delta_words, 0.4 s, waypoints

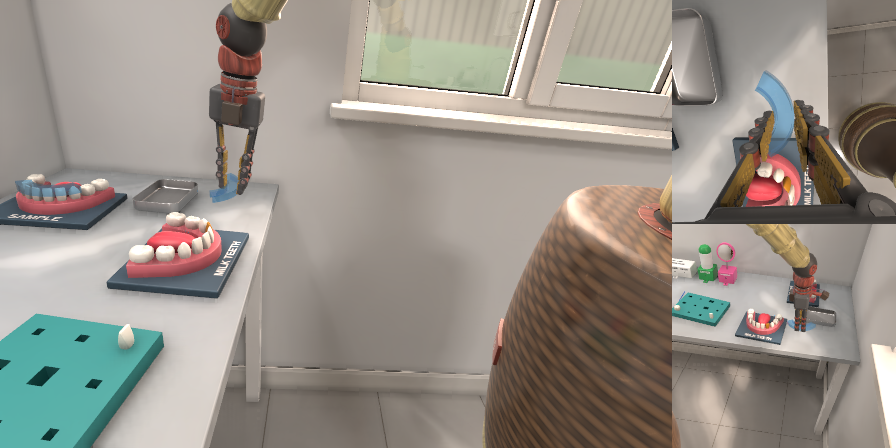R -187 258 727, -9 99 7, 100 10 -1, 26. Camera 1153, 4 42 91, 100 -10 0

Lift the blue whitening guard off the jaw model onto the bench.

R right 1 down 56 away 19 tipnear 4 tipright 6 close 5
